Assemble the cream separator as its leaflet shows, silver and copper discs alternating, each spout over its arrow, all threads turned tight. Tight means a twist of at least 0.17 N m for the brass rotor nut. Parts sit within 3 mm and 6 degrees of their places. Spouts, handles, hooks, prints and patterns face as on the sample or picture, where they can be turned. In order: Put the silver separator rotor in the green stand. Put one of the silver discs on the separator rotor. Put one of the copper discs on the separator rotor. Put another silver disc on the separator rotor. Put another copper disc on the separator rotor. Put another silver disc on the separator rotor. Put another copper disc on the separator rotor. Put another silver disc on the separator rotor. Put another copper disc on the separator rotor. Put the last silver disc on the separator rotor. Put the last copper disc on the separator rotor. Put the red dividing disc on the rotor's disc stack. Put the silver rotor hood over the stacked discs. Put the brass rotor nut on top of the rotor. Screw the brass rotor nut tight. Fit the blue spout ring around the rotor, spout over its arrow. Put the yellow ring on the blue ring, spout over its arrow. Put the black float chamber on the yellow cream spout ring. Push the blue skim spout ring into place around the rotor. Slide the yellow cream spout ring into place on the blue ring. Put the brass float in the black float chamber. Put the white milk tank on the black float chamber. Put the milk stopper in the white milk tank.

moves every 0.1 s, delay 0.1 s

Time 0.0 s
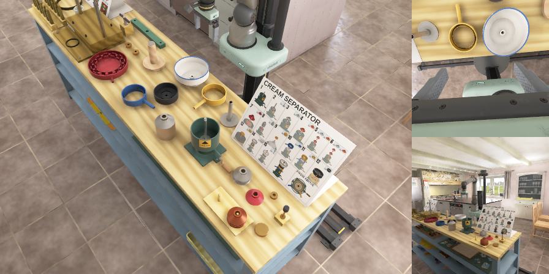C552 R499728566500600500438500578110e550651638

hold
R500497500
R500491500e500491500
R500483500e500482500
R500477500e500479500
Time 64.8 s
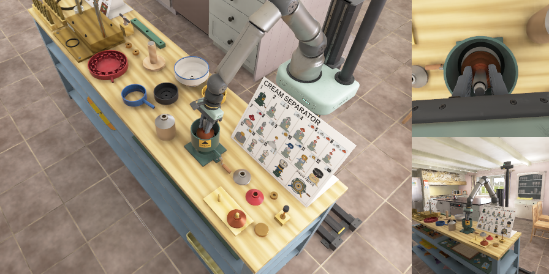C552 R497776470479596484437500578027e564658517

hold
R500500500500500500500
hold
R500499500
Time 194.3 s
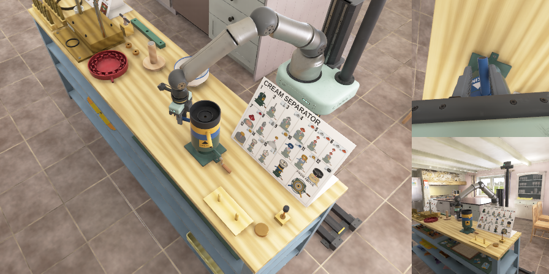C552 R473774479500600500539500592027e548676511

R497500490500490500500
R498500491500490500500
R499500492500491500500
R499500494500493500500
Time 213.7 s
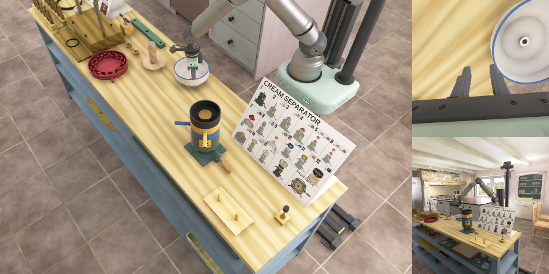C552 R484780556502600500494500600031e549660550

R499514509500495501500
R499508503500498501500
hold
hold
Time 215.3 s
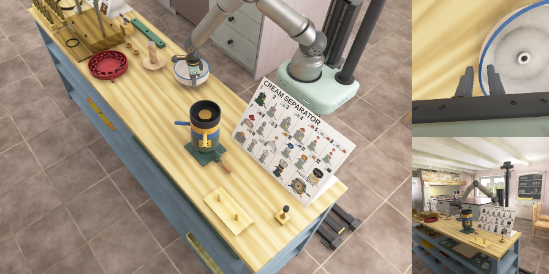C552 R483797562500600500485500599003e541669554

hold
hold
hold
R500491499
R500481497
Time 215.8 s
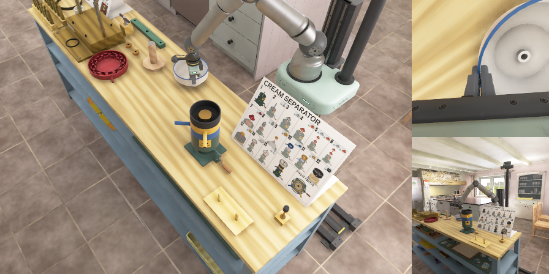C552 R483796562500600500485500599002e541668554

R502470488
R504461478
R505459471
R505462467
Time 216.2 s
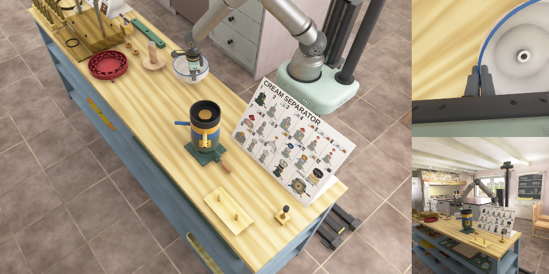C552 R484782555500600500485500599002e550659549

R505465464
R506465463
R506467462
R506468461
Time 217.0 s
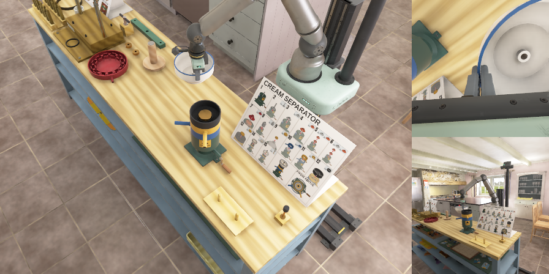C552 R490752520500600500485500599002e567648537

R507471458
R507471458
R507472458
R506473458
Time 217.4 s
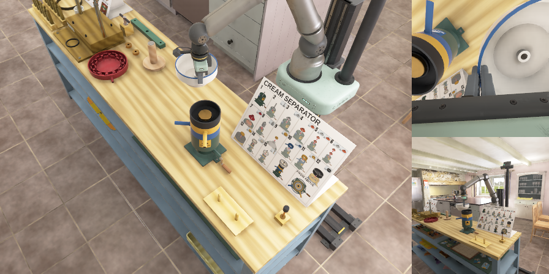C552 R493739501500600500485500599002e572647532

R507474458
R507475457
R507476456500500500500
R507477454
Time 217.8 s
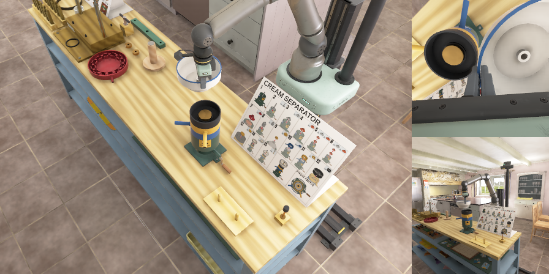C552 R496728482500600500485500599002e572649526

R508481454
R508486453
R507496453
R507506455
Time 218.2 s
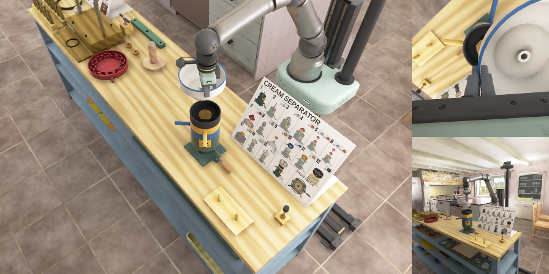C552 R500721461500600500486500599002e570654516

R505517469
R503523484
R501519495
R500511499
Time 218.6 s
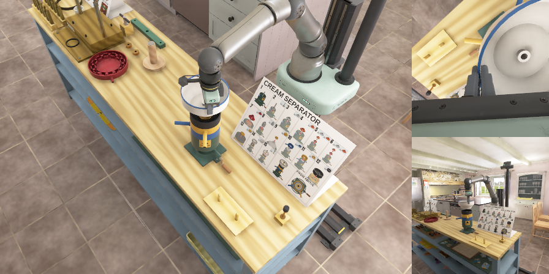C552 R502729449500600499485501599002e568658510

R500504500
R500501501501500500500
hold
hold
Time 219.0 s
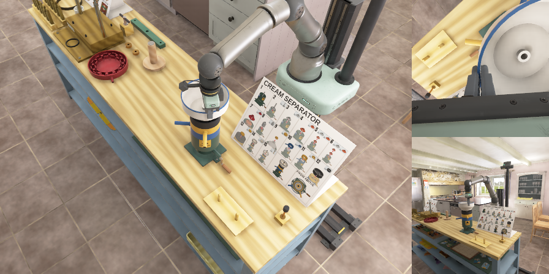C552 R502731449500600500485500599002e568659510

R500503500
R500508501
R501509501501500500500
R501508501
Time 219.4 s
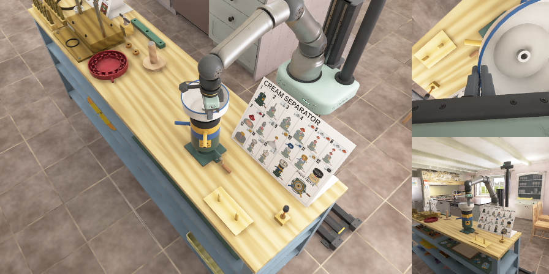C552 R502733449500600500485500599002e568659510

R500504500
hold
R500500500501500500500
hold
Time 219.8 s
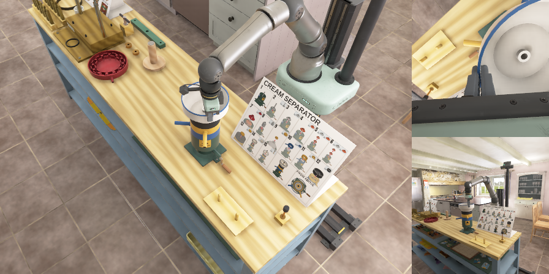C552 R502735449500600500485500599002e567659509

R500500500500500500522
hold
hold
hold
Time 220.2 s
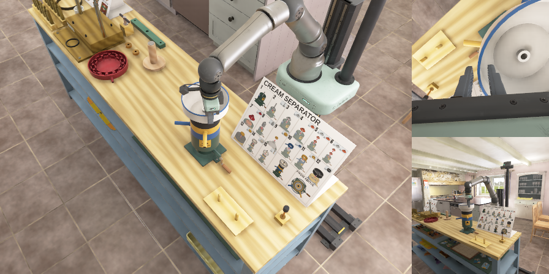C552 R502735449500600500485500599024e567659509

R500499500
R500491500
R501482500
R504469497500499500500
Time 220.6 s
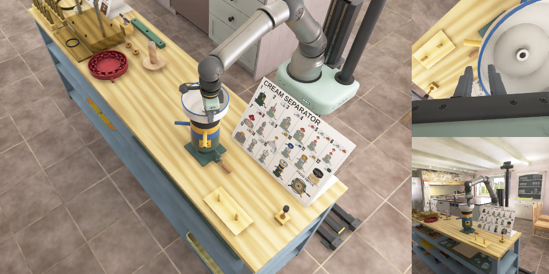C552 R502731449500600500485500599024e568659510

R509463492500498500503
R521478481500496500500
R532500472500493500500
R536515467500492500500
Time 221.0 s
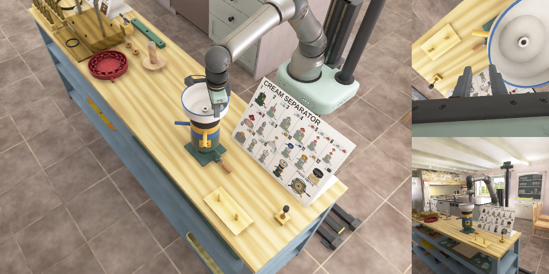C552 R511722442500600500479500598027e572657508

R535521468500493500503
R533525470500493500500
R533526470500493500500
R533527471500493500500
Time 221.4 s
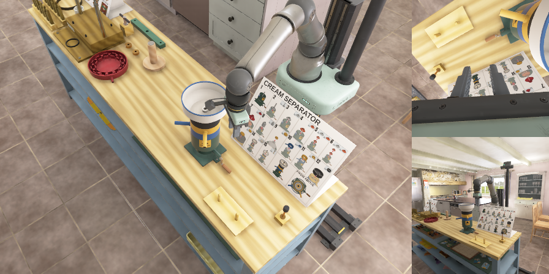C552 R524731429500600500469500595030e576659503

R532528471500493500503e504510485
R531529472500493500500
R531529472500493500500
R532529472500493500500
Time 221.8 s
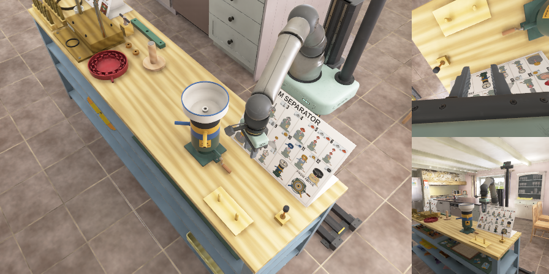C552 R539744417500600501459499591033e578663496

R531530472499493500503
R531530472499494500500
R531530472500494500500
R531531472500493500500
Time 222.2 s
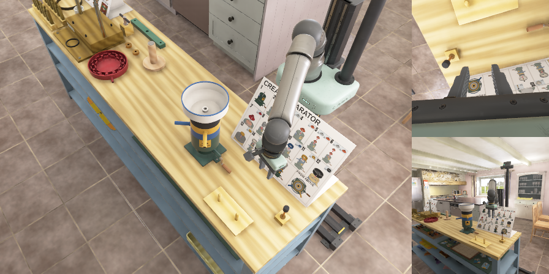C552 R555759402500600501449499586036e583673484

R530532473500493500503
R529533474500494500500
R527533475499494500500
R522529480499495500500
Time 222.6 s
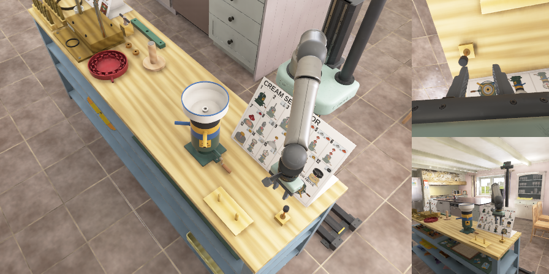C552 R568773391500600501440499580039e587685474

R516524486500497500500
R509517492500498500500
R504511496
R501505499
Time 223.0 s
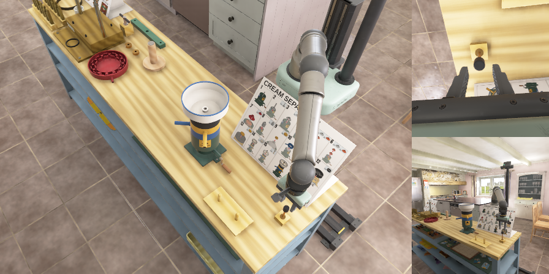C552 R573782386500600501438499578039e589693470

hold
hold
hold
R500505500
R500510500
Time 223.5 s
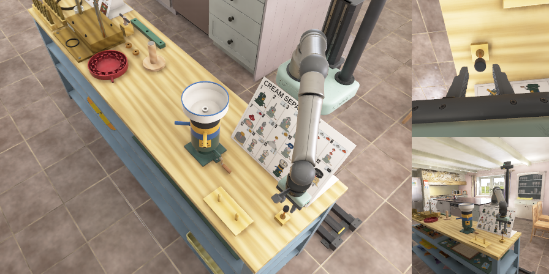C552 R573782386500600500438500578039e589693469

R500514500
R500514500499500500500
R500511500
R500507500
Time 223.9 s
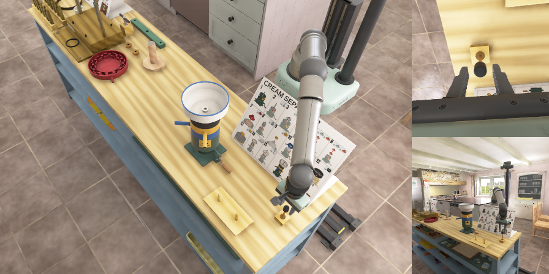C552 R573788387500600500438500578039e589695469

hold
hold
R500500501500500500461
hold
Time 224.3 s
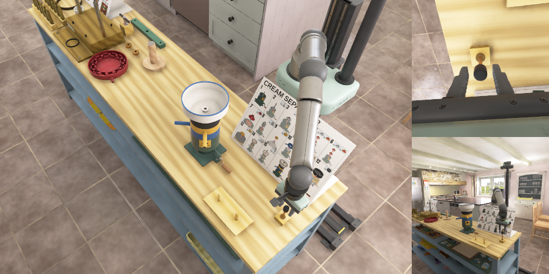C552 R573789387500600500438500578038e589695468

hold
hold
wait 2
R500492500
R500483500
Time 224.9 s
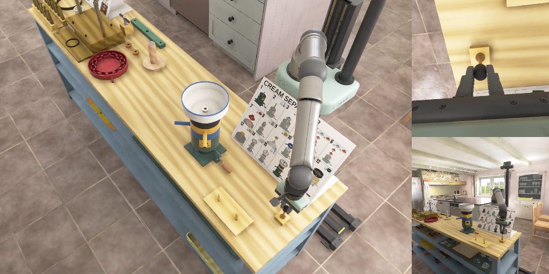C552 R573789387500600500438500578020e589695469

R499475501
R496470504
R490463511
R484458518
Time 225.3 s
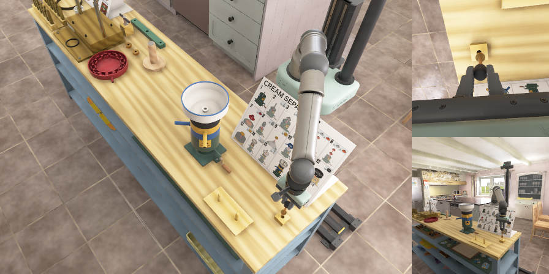C552 R572779387500600500438500578020e589690471

R479457524
R477459526
R476460528
R475462529
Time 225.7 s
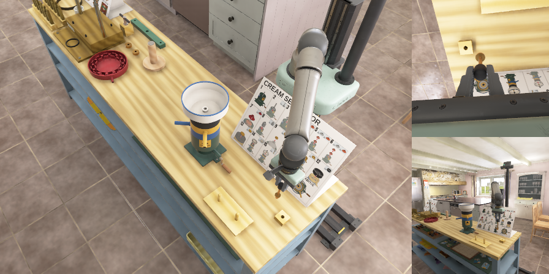C552 R562758399500600499438500578020e585672484

R474463529
R473464530
R473464530
R473464530
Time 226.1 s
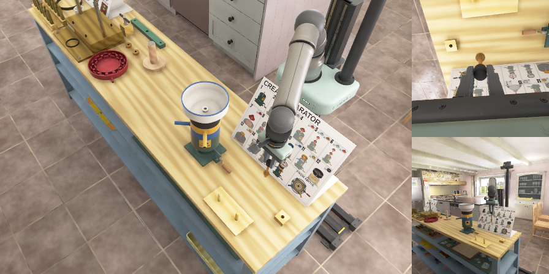C552 R550742412500600499438500578020e582661496

R472465531
R472466532
R472467532
R472467531
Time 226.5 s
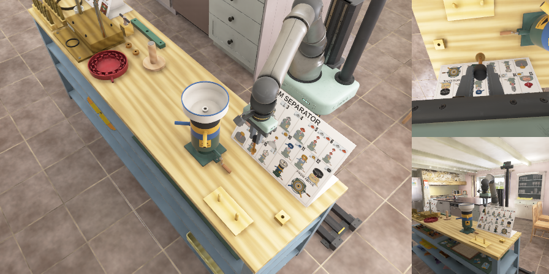C552 R538726426500600499438500578020e580654506

R471467532
R471468533
R470470533
R469472534
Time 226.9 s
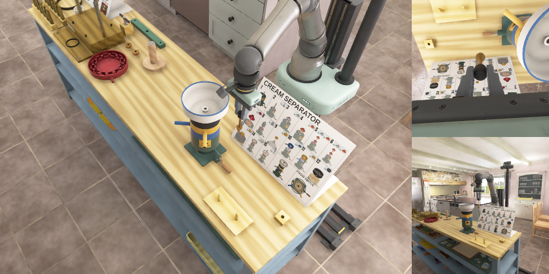C552 R525712441500600500438500578020e578651514

R468475535
R468479537
R466488538
R466498538
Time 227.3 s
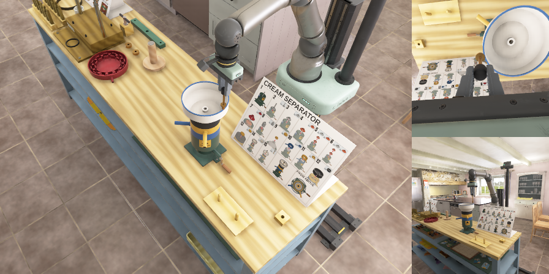C552 R510701457500600500438500578020e574650521

R471517532
R478534524
R488539514
R495535506
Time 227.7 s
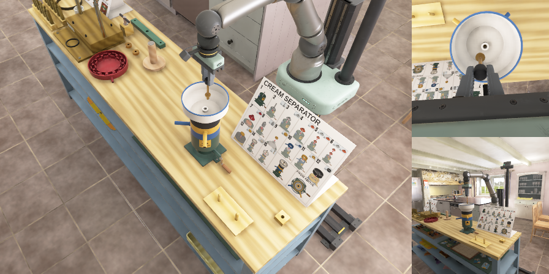C552 R499709469500600500438500578020e571650524

R499524502
R499513500
R500505500
hold
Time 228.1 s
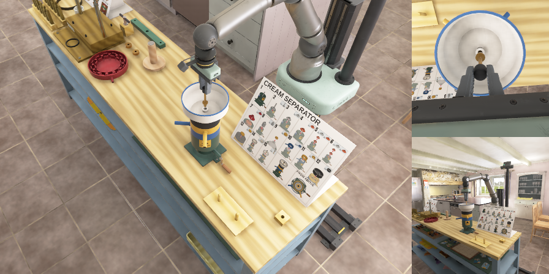C552 R498720471500600500438500578020e570650524

hold
R500500500
R500501500
R500505500
R500510499
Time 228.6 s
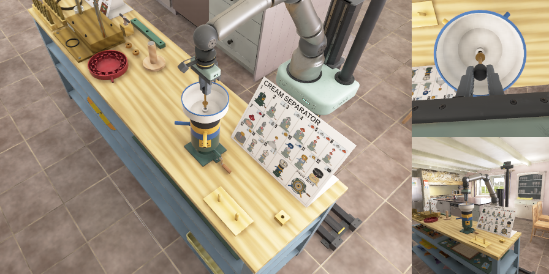C552 R498721471500600500438500578020e570650524

R500512499
R500512500
R500510500
R500508500
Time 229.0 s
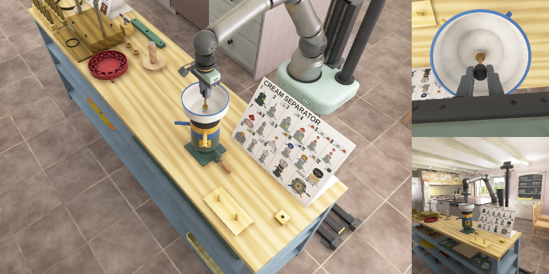C552 R498726470500600500438500578020e569651523

R501505500
hold
hold
hold
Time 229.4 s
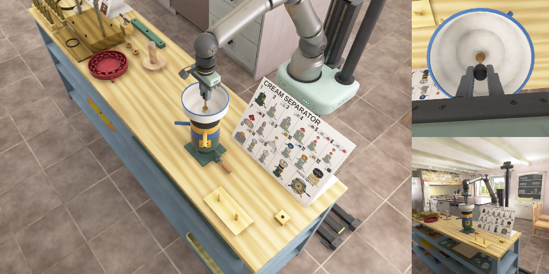C552 R498728470500600500438500578020e569651523

R499501500500500500514
hold
R500500500
hold
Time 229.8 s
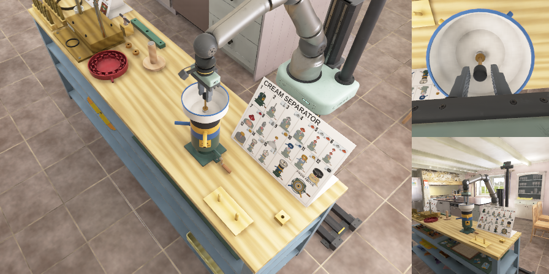C552 R498728470500600500438500578034e569651523

R500496500500500500505
R500490500
R500479500500500500512
R500467500
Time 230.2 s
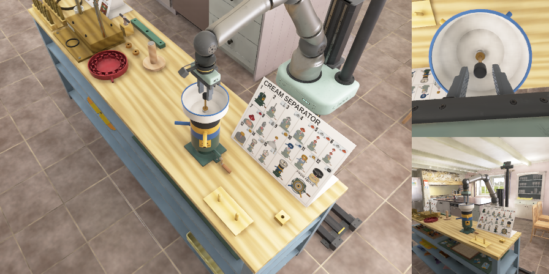C552 R498725470500600500438500578050e569651523

R500464500500500500507
R500470500
R500479500
R500488500
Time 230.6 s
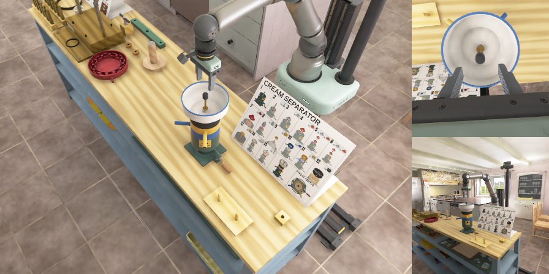C552 R498710470500600500438500578058e571650524

R500494500
R500498500
R500499500500500500503
hold
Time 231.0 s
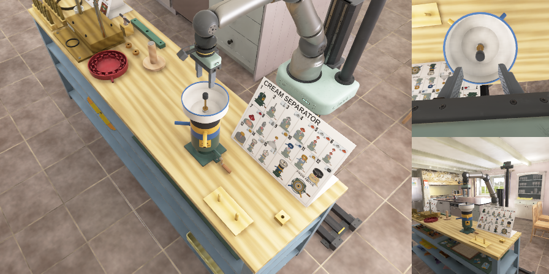C552 R498708470500600500438500578061e571650524

R500500500
hold
hold
hold
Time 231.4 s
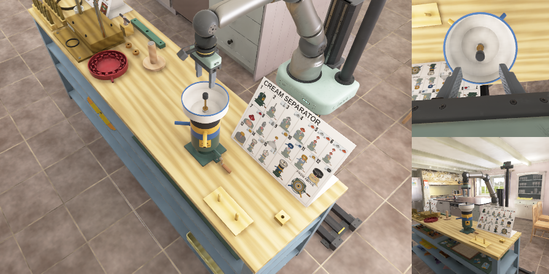C552 R498708470500600500438500578061e571650524

hold
hold
hold
hold
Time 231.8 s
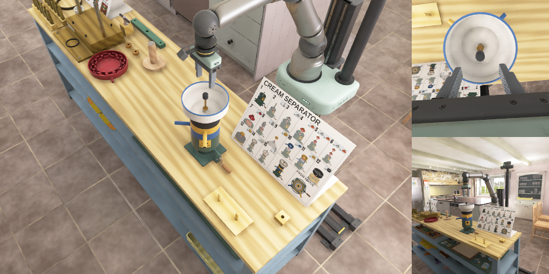C552 R498708470500600500438500578061e571650524

done
